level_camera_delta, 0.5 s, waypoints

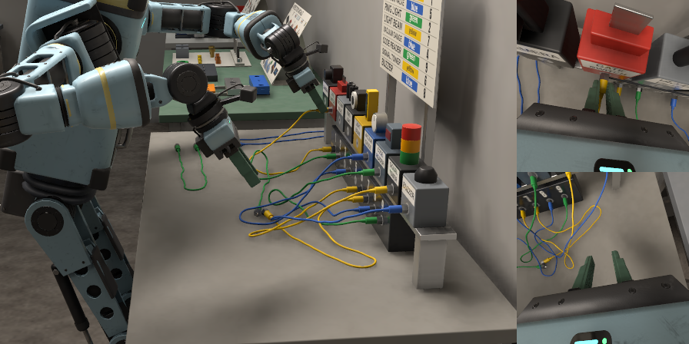R -12 457 1269, 55 83 4, 9 -1 -100, 33. L 170 505 1941, 52 85 5, 11 -1 -99, 13. Base. Camera 649, 0 33 94, 100 0 0

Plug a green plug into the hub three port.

R500500500 L488483499500500500520 B500500500
